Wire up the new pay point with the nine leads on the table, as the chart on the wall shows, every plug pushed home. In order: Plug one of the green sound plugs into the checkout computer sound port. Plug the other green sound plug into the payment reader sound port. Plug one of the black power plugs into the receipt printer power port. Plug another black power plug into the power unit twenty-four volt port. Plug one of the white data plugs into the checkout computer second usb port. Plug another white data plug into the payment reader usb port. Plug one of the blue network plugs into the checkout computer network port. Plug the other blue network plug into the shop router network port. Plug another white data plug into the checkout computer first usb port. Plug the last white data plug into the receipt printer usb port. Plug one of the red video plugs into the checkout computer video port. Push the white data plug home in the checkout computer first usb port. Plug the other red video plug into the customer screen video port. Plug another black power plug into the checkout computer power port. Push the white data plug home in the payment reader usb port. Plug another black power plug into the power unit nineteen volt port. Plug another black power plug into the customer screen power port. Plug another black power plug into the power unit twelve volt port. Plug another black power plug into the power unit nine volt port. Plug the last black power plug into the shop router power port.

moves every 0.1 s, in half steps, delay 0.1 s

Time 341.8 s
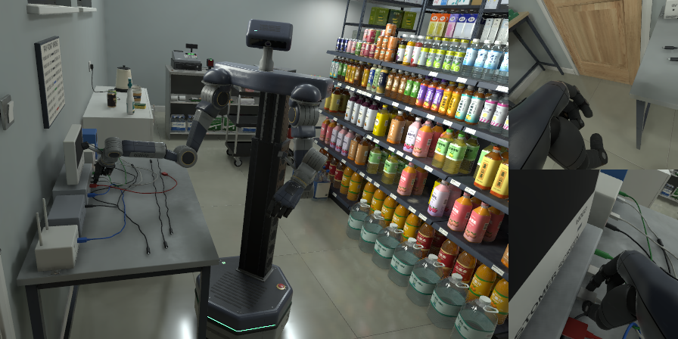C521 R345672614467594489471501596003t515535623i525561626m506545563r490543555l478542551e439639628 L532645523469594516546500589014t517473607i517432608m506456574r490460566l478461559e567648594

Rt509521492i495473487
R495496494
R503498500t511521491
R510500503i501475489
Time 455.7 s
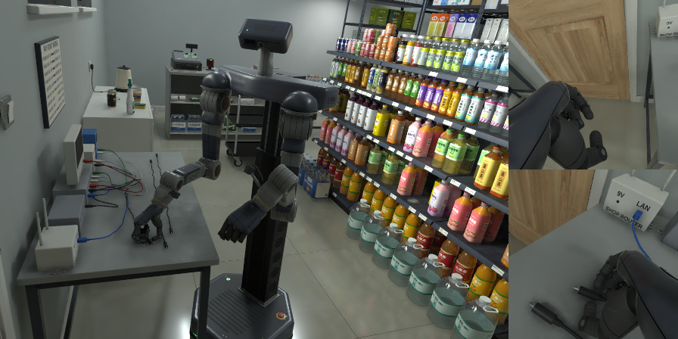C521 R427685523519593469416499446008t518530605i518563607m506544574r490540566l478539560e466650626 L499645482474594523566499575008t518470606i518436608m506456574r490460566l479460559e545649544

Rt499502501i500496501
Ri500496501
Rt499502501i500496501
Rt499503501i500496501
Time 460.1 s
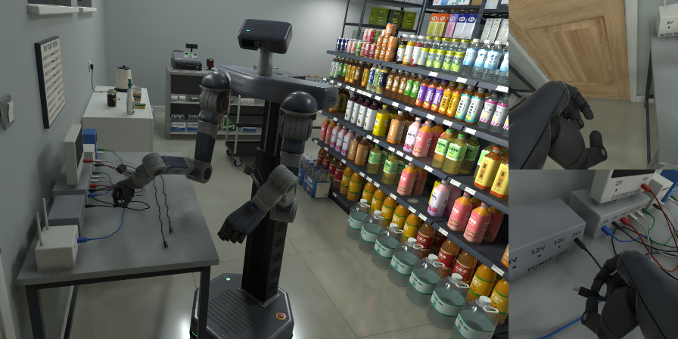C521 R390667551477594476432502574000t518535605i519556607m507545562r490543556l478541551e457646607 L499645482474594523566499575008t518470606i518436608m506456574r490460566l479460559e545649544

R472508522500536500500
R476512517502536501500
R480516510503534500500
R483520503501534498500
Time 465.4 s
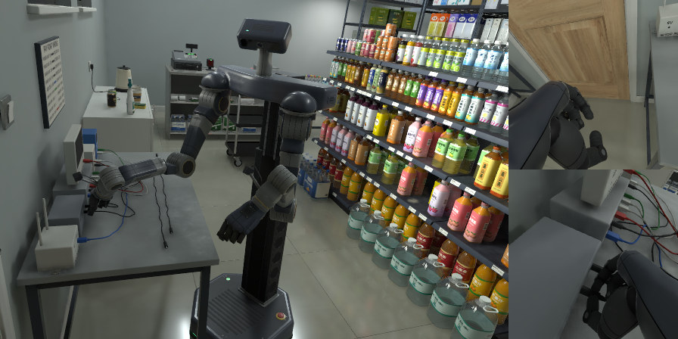C521 R365676549467593486466502594000t518538606i518557608m507545562r490543556l478541551e442634589 L498645482475594523566499575008t518470606i518436608m506456574r490460566l479460559e544649544

Rt503523483i506476482
Rt503525480i506474479
Rt504527478i507473477
R499498502
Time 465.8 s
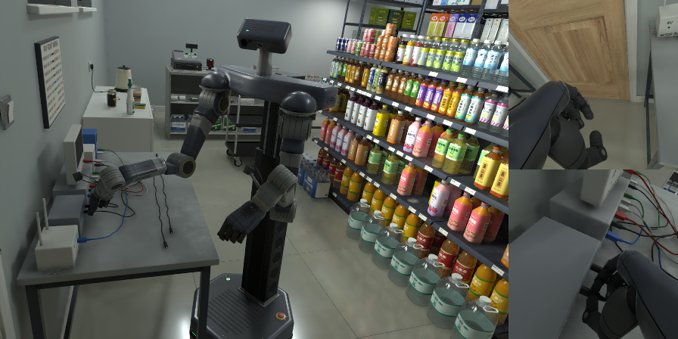C521 R365676549467594487466502594000t518537606i518557608m507545562r490543555l478542551e442634589 L498645482475594523566499575008t518470606i518436608m506456574r490460566l479460559e545649544

R493498500t502521485i505478484
Rt501508496i502491496
Rt500499500i500501500
Rt501498500i500502500
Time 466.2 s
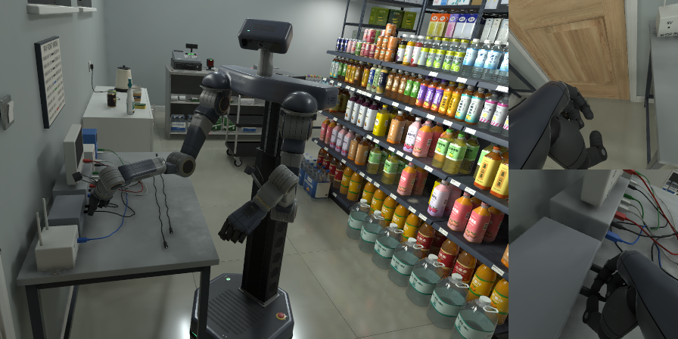C521 R365676549468594487466502594000t517536606i519557609m507545562r490543555l478542551e442633589 L499645482474594523566499575008t518470606i518436608m506456574r490460566l479460559e545649544

Rt501497500i499503500
Rt501496500i500504500
Rt500493500i499507499m500499505r500498504l501498503
Rt499495500i499505499m500499506l501497505
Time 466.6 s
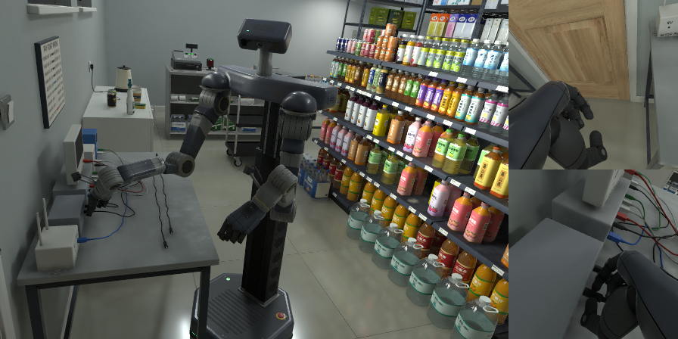C521 R364676548467594487466502594006t518532606i518562608m507544563r490543556l478542551e441633589 L498645482475594523566499575008t518470606i518436608m506456574r490460566l479460559e545649544

Rt499498500m500501507r500498507l501497505
Ri499503500m500500506r500500504l500499505
R500498503m500500505r500500502
R504488505m500499504r500500502l500500503
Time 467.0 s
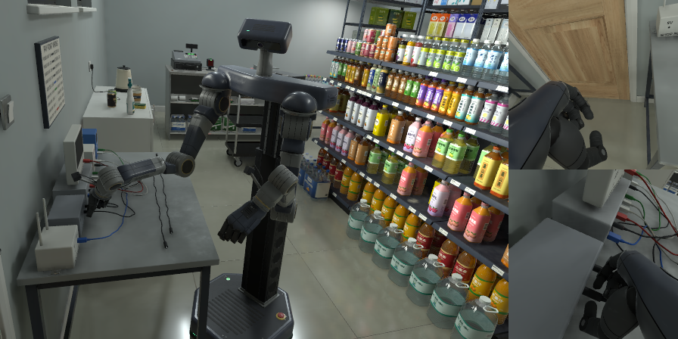C521 R364675548467594487466501594009t517530606i518564607m507544572r490541562l478539558e441633589 L499645482474594523566499575008t518470606i518436608m506456574r490460566l479460559e545649544

R510474507r500500502
R519466508i500500501r500500502
R521466508i500499500r500500502
R514478505
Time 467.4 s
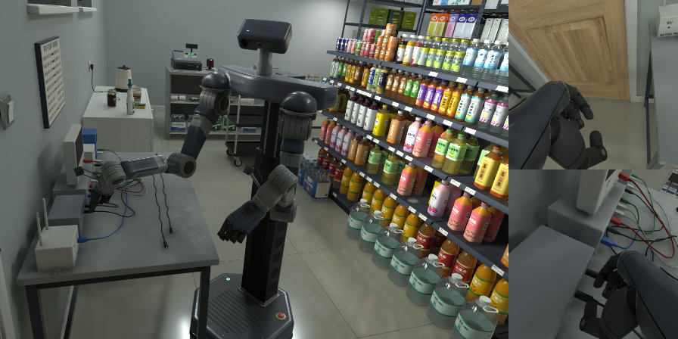C521 R367669550467594487466502594010t517530606i517566608m507543574r490541565l478539559e443634590 L499645482475594523566499575008t518470606i518436608m506456574r490460566l479460559e545649544

Ri500499500r500499501
Ri500499500
hold
R505496504t500499500i500501500
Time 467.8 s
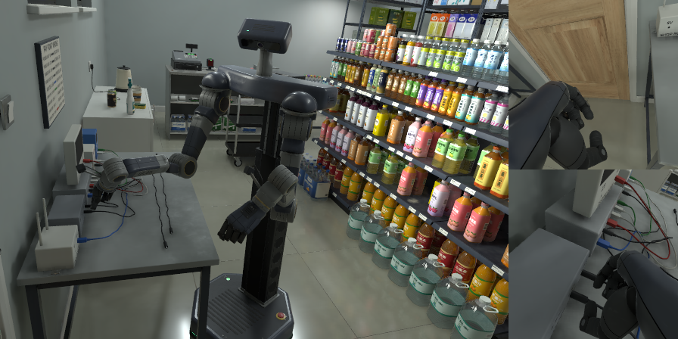C521 R368668550467594487466502594010t517530606i517565608m507543574r490540566l478539559e443635590 L499645482475594523566499575008t518470606i518436608m506456574r490460566l479460559e545649544

R523488506500496500500i500501500
R541482508500492500500
R550484499500482500500
R552490493500474500500
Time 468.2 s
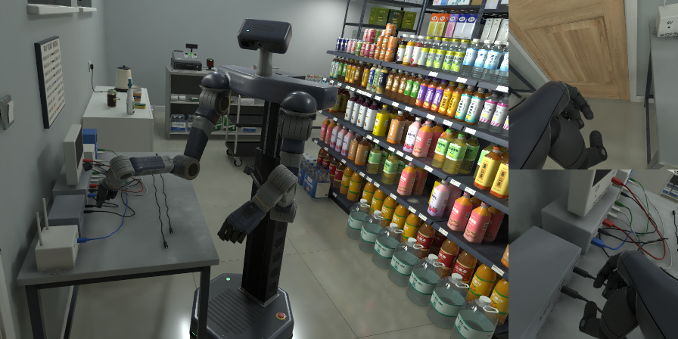C521 R375666550468594484460502591011t517529606i517566608m507543574r490540566l478539559e448638593 L499645482475594523566499575008t518470606i518436608m506456574r490460566l479460559e545649544

R551496487500468500500
R551498485500466500500
R552500483500466500500
R553500484500466500500
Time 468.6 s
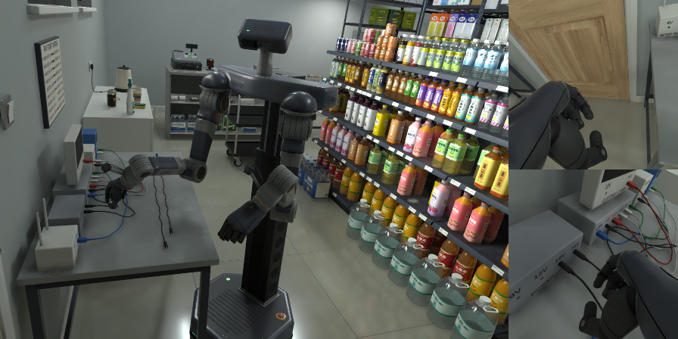C521 R387665546473594477438502579011t517529606i517566608m507543574r490540566l478539559e454643601 L499645482475594523566499575008t518470606i518436608m506456574r490460566l479460559e545649544

R552498483499464502500
R551498485499464502500
R551500485500466500500
R551500485500466500500
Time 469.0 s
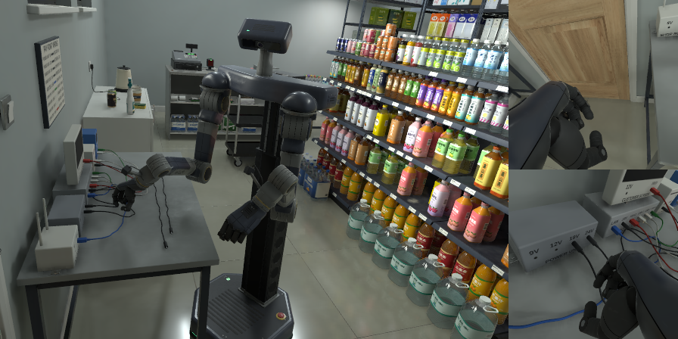C521 R398665542480593471420501559011t517529606i517566608m507543574r490540566l478539559e459647608 L499645482474594523566499575008t518470606i518436608m506456574r490460566l479460559e545649544

R552500483500464500500
R552500483500466500500
R552498483500466500500
R552498483500464500500
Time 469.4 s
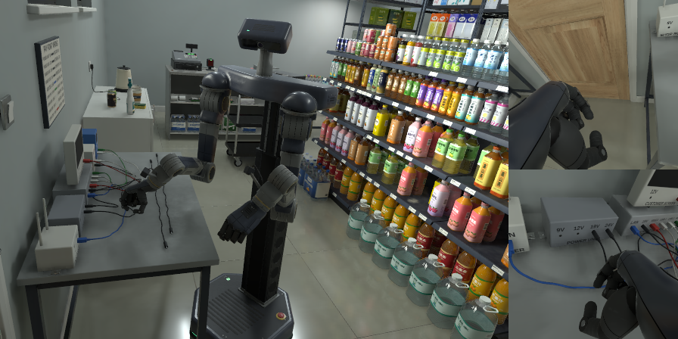C521 R410665537488593466407501536011t517529606i517566608m507543574r490540566l478539559e462649615 L499645482474594523566499575008t518470606i518436608m506456574r490460566l479460559e545649544

R551500485500464500500
R549500483498466499500
R549504483498466499500
R549508483500466500500
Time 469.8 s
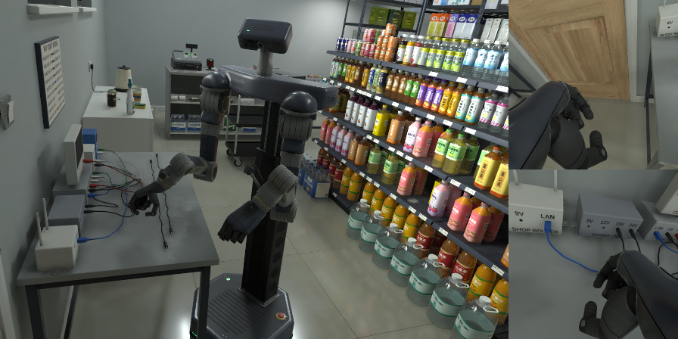C521 R421666533497593464400501510011t517529606i517566608m507543574r490540566l478539559e464650620 L499645482474594523566499575008t518470606i518436608m506456574r490460566l479460559e545649544

R546516484499466502500
R545522486499464502500
R545526486500464500500
R543526484500466500500
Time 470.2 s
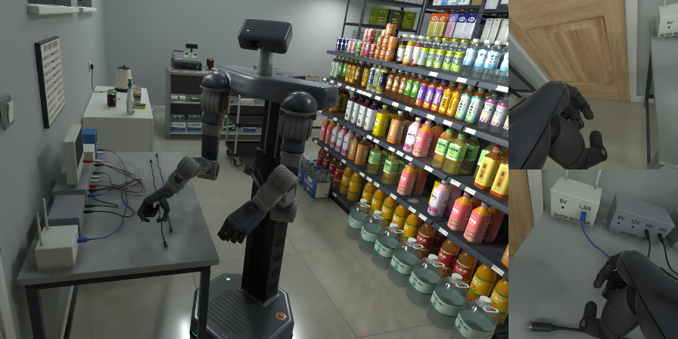C521 R432670529506593465401500483011t517529606i517566608m507543574r490540566l478539559e466650626 L499645482474594523566499575008t518470606i518436608m506456574r490460566l479460559e545649544

R542528486500466500500
R541524488498468499500
R526516494498480499500
R508504499
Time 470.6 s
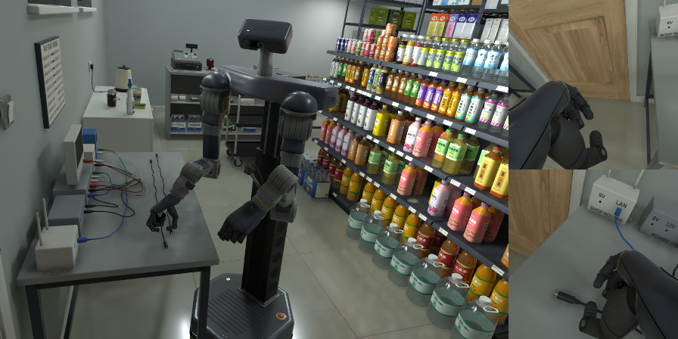C521 R440675526514593467407500462011t517529606i517566608m507543574r490540566l478539559e467650629 L499645482474594523566499575008t518470606i518436608m506456574r490460566l479460559e545649544

hold
hold
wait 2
R507518483
R513536468499498502500
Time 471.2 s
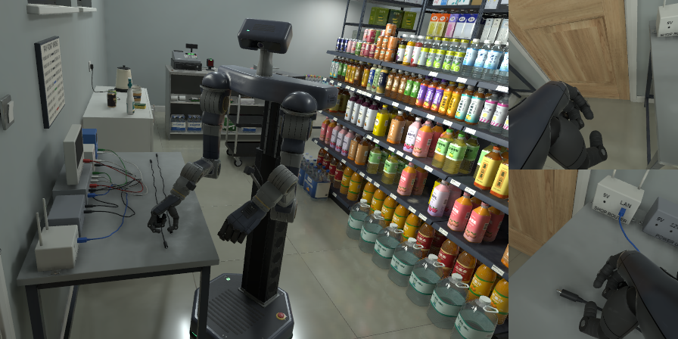C521 R440676526514593467407500462011t517529606i517566608m507543574r490540566l478539559e467650628 L499645482474594523566499575008t518470606i518436608m506456574r490460566l479460559e545649544

R513540472
R506536485
R504530495
R502522501
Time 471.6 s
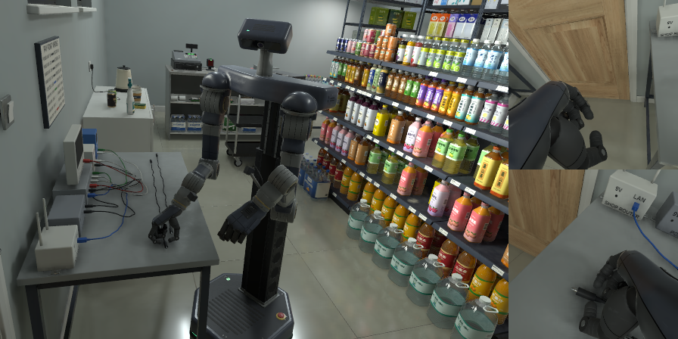C521 R442684520514593467408500461011t517529606i518566608m507543574r490540566l478539559e466650626 L499645482474594523566499575008t518470606i518436608m506456574r490460566l479460559e545649544

R501516506t500499501
Rt500504502i500496501
hold
Ri500496501
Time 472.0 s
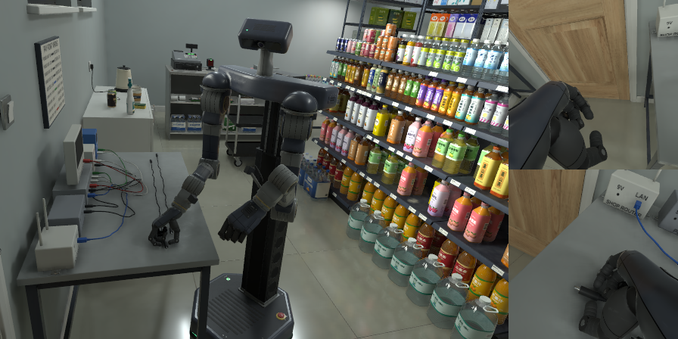C521 R442685520513593466408499461009t518530605i518564607m507543574r490540566l478539559e466650626 L499645482474594523566499575008t518470606i518436608m506456574r490460566l479460559e545648544

R499516504t499502501i500496501
Ri500496501
Rt499502501i500496501
Rt499502501i500496501
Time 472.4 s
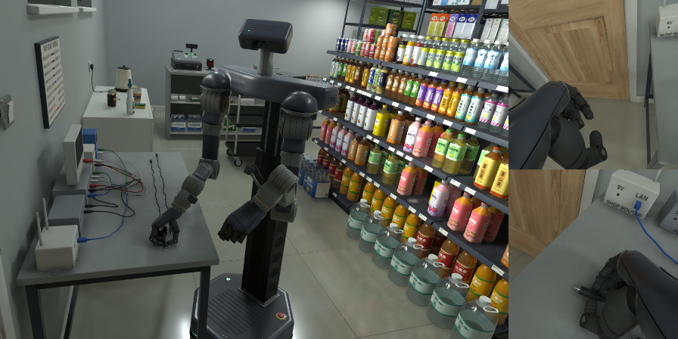C521 R442685520513593465408499461004t518533606i518560607m507543574r490540566l478539559e466650626 L499645482474594523566499575008t518470606i518436608m506456574r490460566l479460559e545649544

Rt499503501i500496501
Rt499501499i500498499
Rt500509496i502492495m500500498r500500498l501500498
Rt501515491i503486490m500500497r500500497
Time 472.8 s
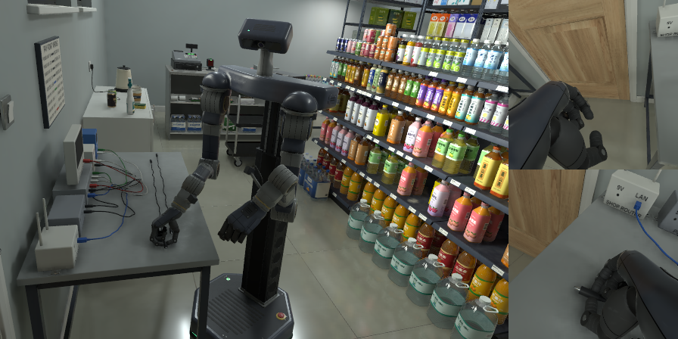C521 R442685520513593465408499461001t519534605i519558607m507543574r490540566l478539559e466650626 L499645482474594523566499575008t518470606i518436608m506456574r490460566l479460559e545649544

Rt501517491i503484491m500500497l501501497
R501508506t501517492m500500497r500500497
R501500506m500500497r500500497l501500498
R501488506t501517491i503484491m500500497l500500498
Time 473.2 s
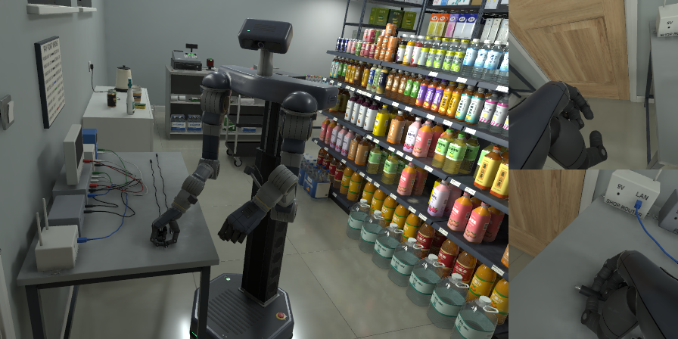C521 R442685520514593466408499461000t519536605i519557606m507543570r490540562l479540556e466650626 L499645482474594523566499575008t518470606i518436608m506456574r490460566l479460559e545649544

R499470504m500500497r500500497l500500498
R500452503t501513493i502487492m500500497l500500498
R500442503t501508496i502491495m500500497r500501497l500501498
R500452503t501506497i501493497m500500497r500501497l500501498
